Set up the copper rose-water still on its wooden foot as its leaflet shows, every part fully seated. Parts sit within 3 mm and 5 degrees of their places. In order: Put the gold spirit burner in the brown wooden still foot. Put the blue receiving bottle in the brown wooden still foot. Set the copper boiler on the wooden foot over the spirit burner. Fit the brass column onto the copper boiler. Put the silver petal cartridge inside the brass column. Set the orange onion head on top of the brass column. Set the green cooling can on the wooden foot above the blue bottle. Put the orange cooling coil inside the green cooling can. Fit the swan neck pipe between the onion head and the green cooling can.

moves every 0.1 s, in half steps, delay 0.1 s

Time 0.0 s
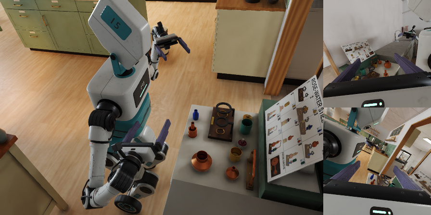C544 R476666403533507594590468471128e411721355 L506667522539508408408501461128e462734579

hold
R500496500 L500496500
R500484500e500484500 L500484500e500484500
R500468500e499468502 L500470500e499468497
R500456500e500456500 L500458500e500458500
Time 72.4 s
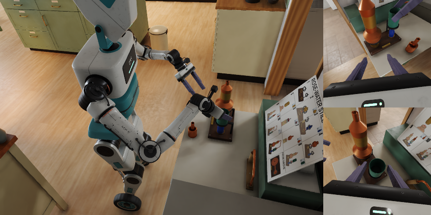C544 R559717458555574539559499419078e469685380 L537728512554572457438500422076e451702593

R447458467500498500500
R435470468502494501500
R423496485503492499500
R415522503503490499500
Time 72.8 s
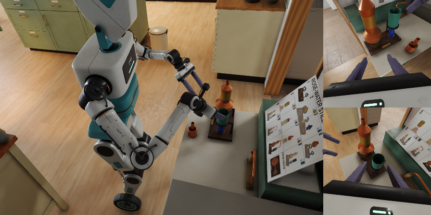C544 R546709451554573541561499420078e460684370 L537728512554572457438500422076e451702593

R408536518503490499500
R407544521503490499500
R416556517503490499500
R430564510503492499500
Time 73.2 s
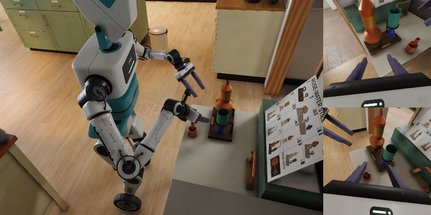C544 R529716454553572545565500424078e450687365 L537728512554572457438500422076e451702593

R449554506501494498500
R471538502501496498500
R487520501
hold
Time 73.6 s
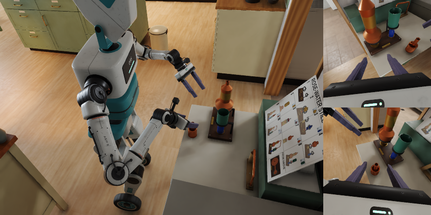C544 R517728456552571549569500427078e438690362 L537728512554572457438500422076e451702593

hold
hold
R508516506499500502470
R518530515
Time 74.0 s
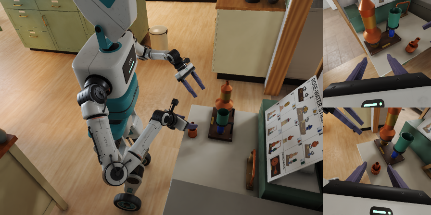C544 R517729456551571549569500427078e438690362 L537728512554572457438500422076e451702593

R523538521
R523540521
R519534517
R512522512
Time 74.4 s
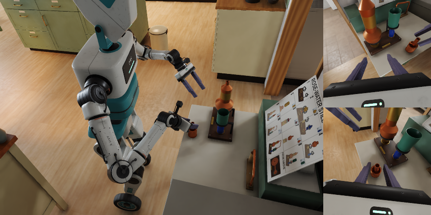C544 R522737460551571549569500428048e441695367 L537728512554572457438500422076e451702593

R506512505
hold
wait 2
R500498500500500500460
R500500500500500500460
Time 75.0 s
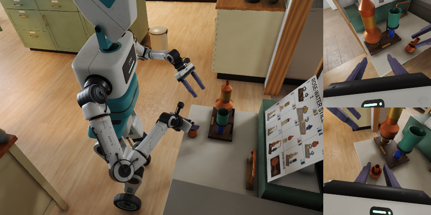C544 R523739461551571548569500428048e442697370 L537728512554572457438500422076e451702593

R500500500501500498460
hold
R500500500500500500500
R500500500500500500469
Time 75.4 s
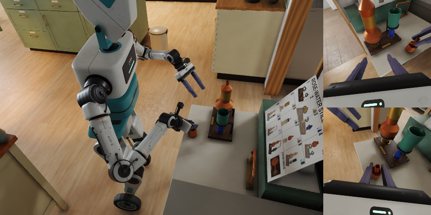C544 R523739461551571549569500428017e442697369 L537728512554572457438500422076e451702593

hold
hold
R503488499
R504466500
R512440497500502500500
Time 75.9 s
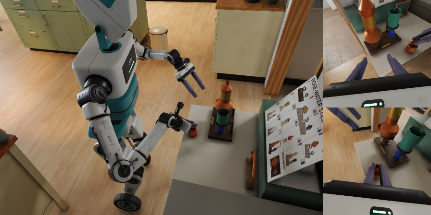C544 R523739461551571549569500428017e442697369 L537728512554572457438500422076e451702593

R525418494500506500500
R534406493500508500500
R538400493500510500500
R541398492500510500500
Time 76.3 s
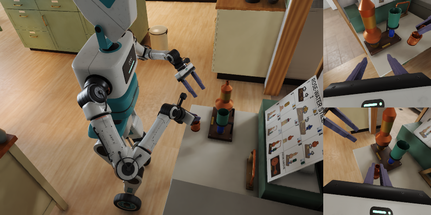C544 R528722460553571547566500425017e449693369 L537728512554572457438500422076e451702593

R539398491500510500500
R539400491500510500500
R541402492501508498500e555452514
R547416497501510498500
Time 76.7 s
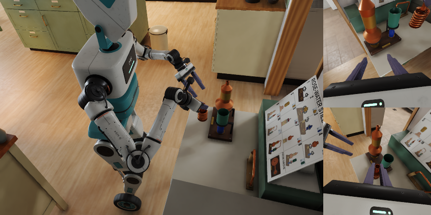C544 R536700458556571542560500420017e462685373 L537728512554572457438500422076e451702593

R560442503500514500500
R575474510500516500500
R583504511501516498500
R573520509501512498500
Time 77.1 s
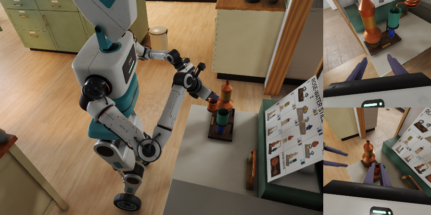C544 R549687458559572537552500415017e474677379 L537728512554572457438500422076e451702593

R552524502501508498500
R529518500
R510510498499502497500
hold
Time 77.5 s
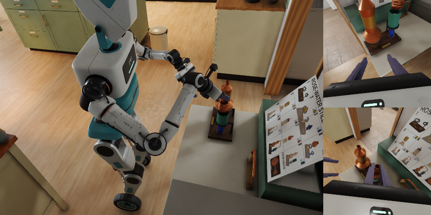C544 R562691459562571533547500412017e477678385 L537728512554572457438500422076e451702593

R500500500
hold
R500506500
R502516501
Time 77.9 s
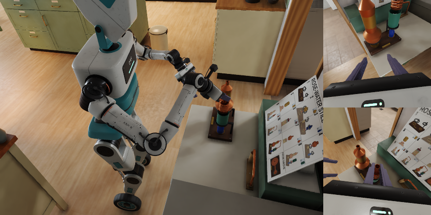C544 R562692459563571533547500411017e477678385 L537728512554572457438500422076e451702593

R503526499501500503500
R501532498
R500538500500500500500
R500548500
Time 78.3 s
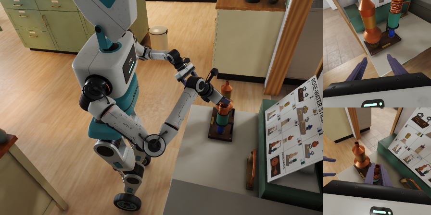C544 R562698459562571533547501411017e476680385 L537728512554572457438500422076e451702593

R500552500
R498548499
R498538499
R500528500
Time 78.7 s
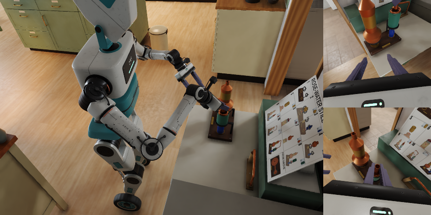C544 R562708459562571533547500411017e473685385 L537728512554572457438500422076e451702593

R500518500
hold
hold
hold
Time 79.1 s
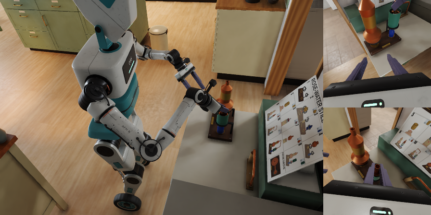C544 R562711459563571533547500411017e471687385 L537728512554572457438500422076e451702593

R500504500499500502521
hold
hold
hold
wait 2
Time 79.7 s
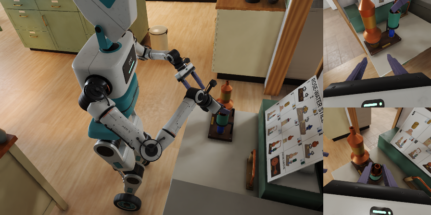C544 R562712459562571533547500411038e471687385 L537728512554572457438500422076e451702593

hold
R500498500
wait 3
R485484493
R470470484
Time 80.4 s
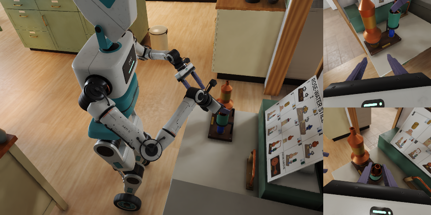C544 R561710459562571533547500411038e471686384 L537728512554572457438500422076e451702593

R455470473500504500500
R446480464500508500500
R456496456500512500500
R476512445500516500500
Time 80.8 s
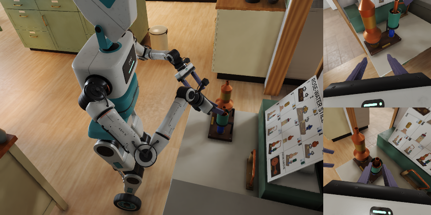C544 R552706453564571530543500410038e467686378 L537728512554572457438500422076e451702593

R504528427500520500500
R526540413500524500500
R534544406499526502500
R537544403500526500500
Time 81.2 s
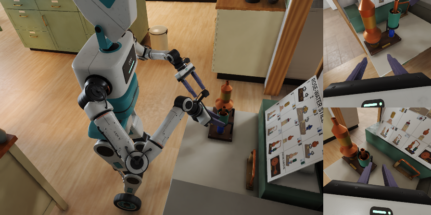C544 R553712436568571520528500404038e459687372 L537728512554572457438500422076e451702593

R538544401500528500500
R536544400500528500500
R536542402498526499500
R534544401498526499500
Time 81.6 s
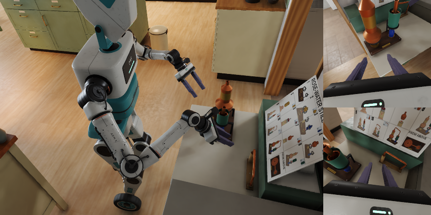C544 R562722414570571506508501400038e454688369 L537728512554572457438500422076e451702593

R534544401500526500500
R531544402500526500500
R527542407498524499500
R519538414498520499500
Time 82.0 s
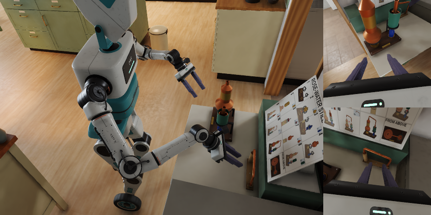C544 R569733390570571490486500401038e453690369 L537728512554572457438500422076e451702593

R513530433501514498500
R509520456501510498500
R505510480
hold
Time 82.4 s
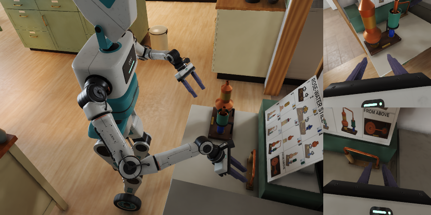C544 R571738380569571485479501402038e452690369 L537728512554572457438500422076e451702593

hold
hold
R500500500
R507508499
R520522496
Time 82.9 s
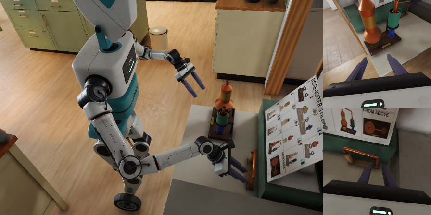C544 R571738380569571485479500402038e452690370 L537728512554572457438500422076e451702593

R531534494
R539540491
R536536492
R527526494
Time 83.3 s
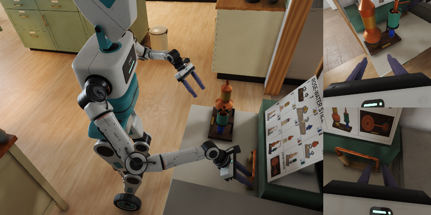C544 R579745378569571485479501402038e457692374 L537728512554572457438500422076e451702593

R515516496
hold
hold
R500500500
hold
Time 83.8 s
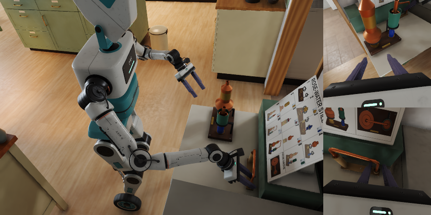C544 R582748378569571485479500402038e461692378 L537728512554572457438500422076e451702593

R500500500500500500462
hold
hold
hold
hold
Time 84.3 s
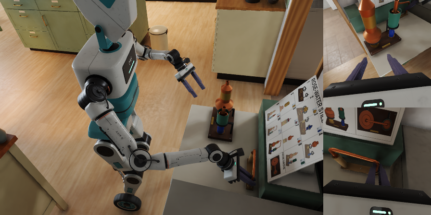C544 R582748378569571485479500402009e461692378 L537728512554572457438500422076e451702593

hold
R500494500
R500480500
R501468503
R500466504
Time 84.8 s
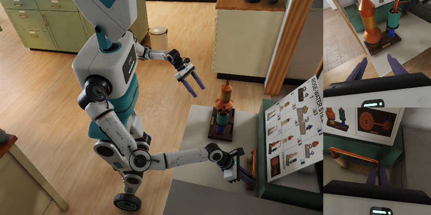C544 R581746377569571485479500402009e461691377 L537728512554572457438500422076e451702593

R496466518500500500500
R491466540
R485462561
R481456575e505498502
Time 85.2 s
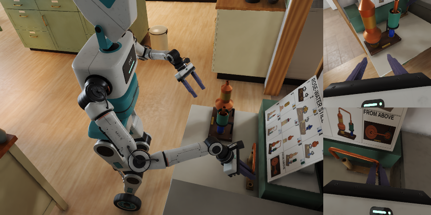C544 R580739382569571485479500402009e460690376 L537728512554572457438500422076e451702593

R481446581
R482438579
R482434578
R481434575
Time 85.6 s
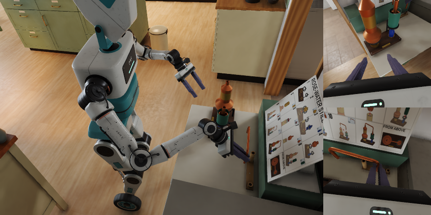C544 R576727399569571485479500402009e462690377 L537728512554572457438500422076e451702593

R483432576e533478515
R482432578e539464511
R483434576e543452511
R481434575e542456519
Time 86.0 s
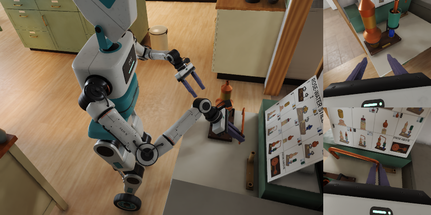C544 R572713416569570485479500402009e469685380 L537728512554572457438500422076e451702593

R481434575e544452524
R482434578e546442525
R482438578500498500500e545440531
R479448580e542438534
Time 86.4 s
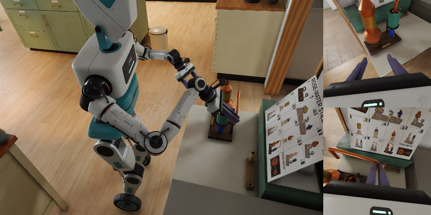C544 R568698432569570485479500402009e479674385 L537728512554572457438500422076e451702593

R478470582e536440536
R481496581e530452540
R484512570e522470539
R488514550e515486531
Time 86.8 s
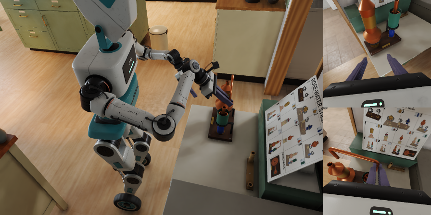C544 R564691450570570485479500402009e487662394 L537728512554572457438500422076e451702593

R494510528e507500519
R497504512
hold
hold
